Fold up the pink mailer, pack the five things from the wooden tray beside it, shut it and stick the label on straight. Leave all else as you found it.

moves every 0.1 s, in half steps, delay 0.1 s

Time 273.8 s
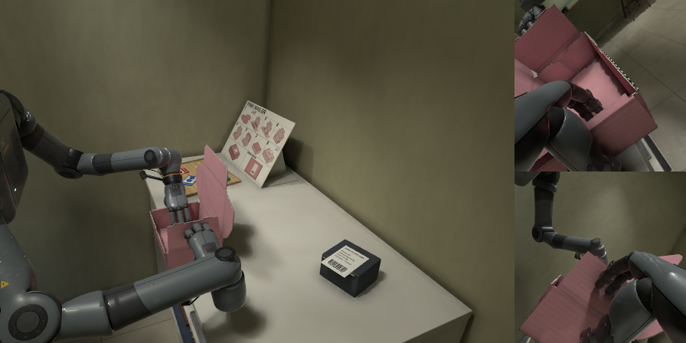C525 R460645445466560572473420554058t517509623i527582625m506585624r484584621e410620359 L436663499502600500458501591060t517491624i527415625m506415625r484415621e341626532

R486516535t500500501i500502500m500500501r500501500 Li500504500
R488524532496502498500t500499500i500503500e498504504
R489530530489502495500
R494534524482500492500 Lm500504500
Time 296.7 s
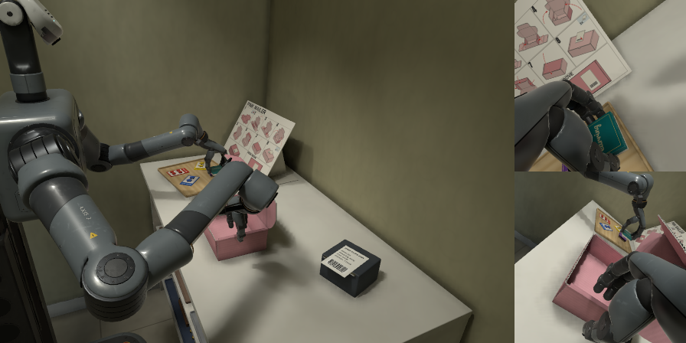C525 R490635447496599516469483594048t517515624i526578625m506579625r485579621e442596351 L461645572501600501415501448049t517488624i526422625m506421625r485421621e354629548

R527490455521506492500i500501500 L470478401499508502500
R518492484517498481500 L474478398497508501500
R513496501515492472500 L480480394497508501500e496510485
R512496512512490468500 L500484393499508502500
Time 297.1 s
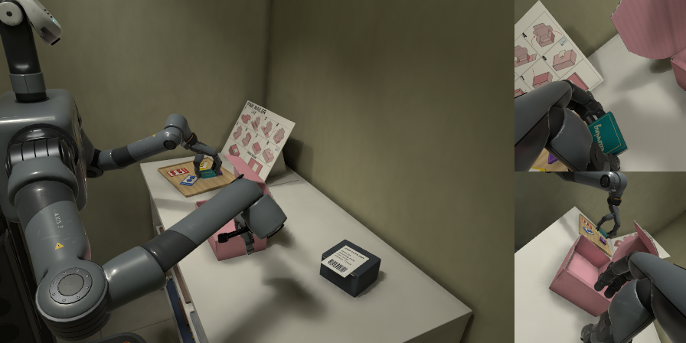C525 R496633440506595532469471591050t517513624i527580625m506580624r484580621e435598347 L455640550501600500412501453049t517488624i526422625m506421625r485421621e351632543

R511496518512490468500e488516501 L523490396
R512498521515490467500e488516501 L540496397500504500500
R513496519515490467500e488520503 L547498401
R511494518515490467500 L547498401497504501500
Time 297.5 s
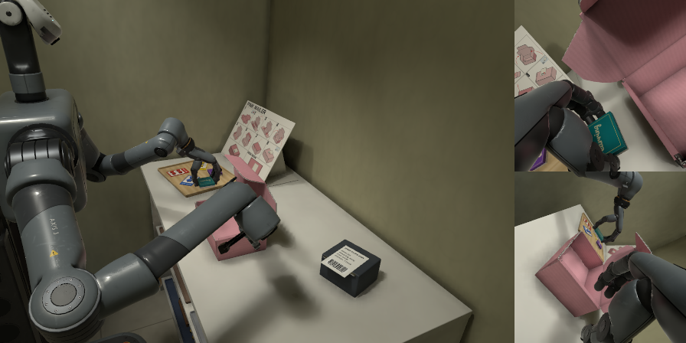C525 R499632444526586543455471585050t517513624i527580625m506580624r484580621e433602348 L460639528500600501410501456049t517488624i526422625m506421625r485421621e363634538

R511496518515490467500 L546498400
R513498519513490466500 L545500402498502499500
R513496519512490468500 L547500403501504498500
R513496519514490469500 L547498403500504500500e568486463
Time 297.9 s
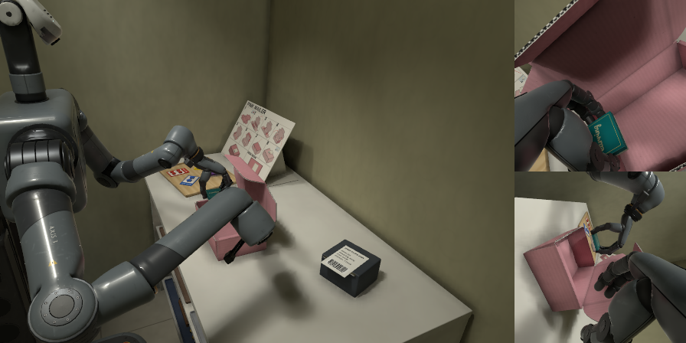C525 R502631449542572555442475578050t517513624i527580625m506580624r484580621e430608351 L471638506500600500409500458049t517488624i526422625m506421625r485421621e379634529

R513498519515492467500 L547502403e572472482
R513498519515492467500 L545522411498502499500e566462504
R513498519515490467500 L541546429e553462513
R515496520514490469500 L530574463498502499500e521482512
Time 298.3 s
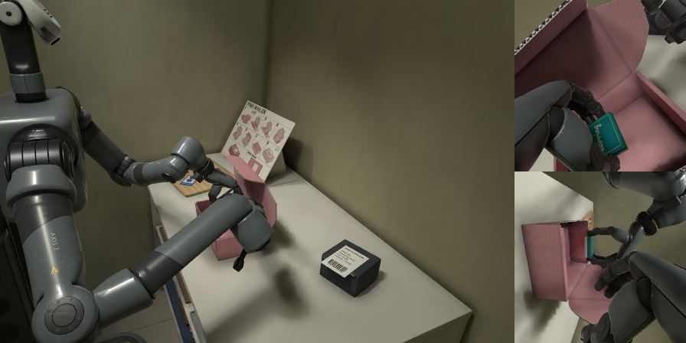C525 R506629453554553565432482571050t517513624i527580625m506580624r484580621e428615355 L481642485500600501409500459049t517488624i526422625m506421625r485421621e394626528

R514498522512490468500 L517594492t500483498m500505499r500502500e490504507
R514498522513490466500 L509590504
R512498521515490467500 L506572507
R513498519515490467500 L502542505
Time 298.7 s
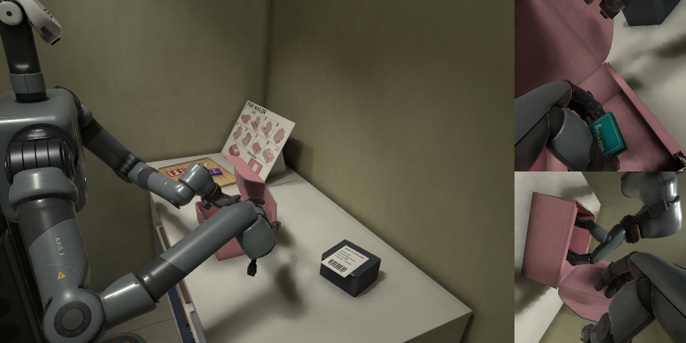C525 R510628458559532574423493564050t517513624i527580625m506580624r484580621e428621361 L485660482500600500408500460049t516488624i526422625m506421625r485421621e392628528

R516498518513490471500 L501514503
R510498511508494482500
hold
hold
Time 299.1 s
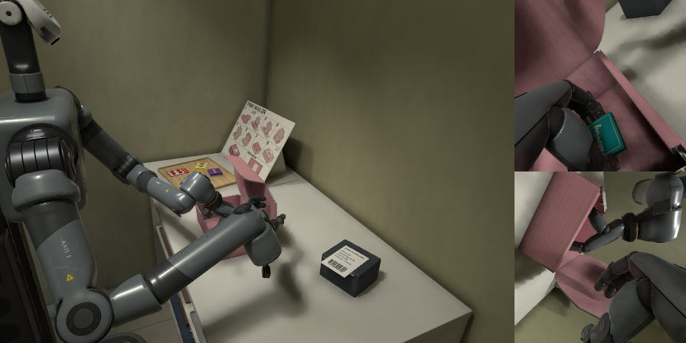C525 R512627462559515579420502559050t517513624i527580625m506580624r484580621e428625366 L486663483501600500408501460049t516488624i526423625m506421624r485421621e391628528

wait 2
Lt501492500i500504500m500503500r500501500
Lt500499500i500500501m500501500r500501500
Lt500501500i500499500m500499500r500499500
Lt500501500i500498500m500498500r500498500
Lt500501500i500497500m500497500r500497500
Lt500502500i500497500m500496500r500496500
Lt500505500i501491500m500492500r499494500
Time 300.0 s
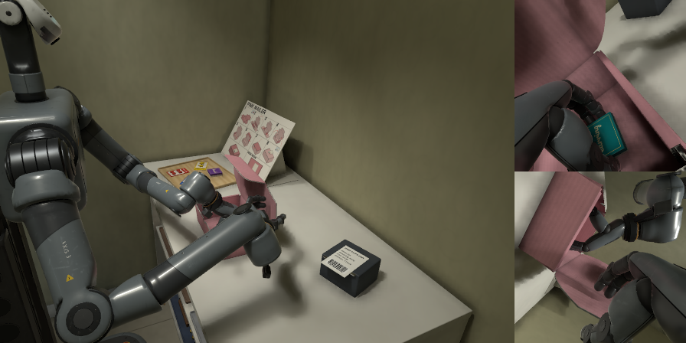C525 R512627461559515579420502559050t517513624i527580625m506580624r484580621e428624366 L486663483501600500408501460054t516491624i526421625m506419624r484419621e391628528

Li501490499m500492500
Lt501502500i501490499m500493500
Li500495499m500495500
Li500501500
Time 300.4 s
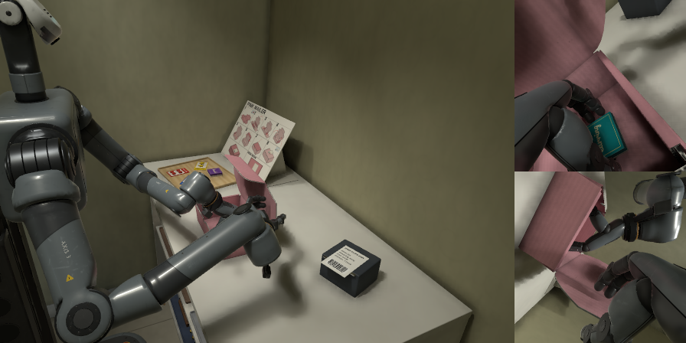C525 R512627461559515579420502559050t517513624i527580625m506580624r484580621e428624366 L486663483501600500408501460067t517495624i527411624m506412624r484413621e391628528

Lt500499500
L498478499t500498500
L493434497t500494500i500504500m500501500
L487402499t500491500i500505500m500504500e519486506
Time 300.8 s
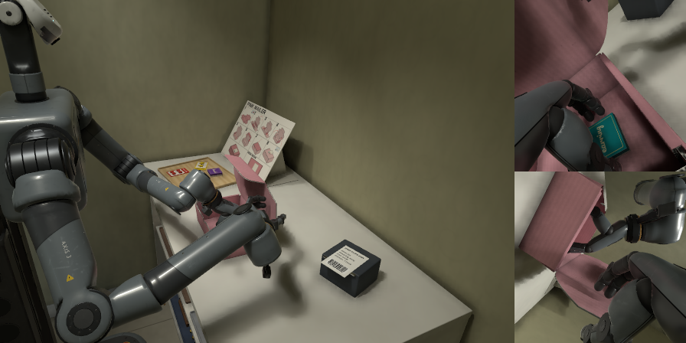C525 R512627461559515579420502559050t517513624i527580625m506580624r484580621e428625366 L485656483500600500408500460065t517493624i527413624m506410624r484413621e392627528

L482396505t500501500i500500501m500503500e520484509
L474416528502502501500t500506500i500496501m500500501r500498500e501490522
L461450561502508501500i500496500e470498548
R499500502 L454478587500512500500r500498500
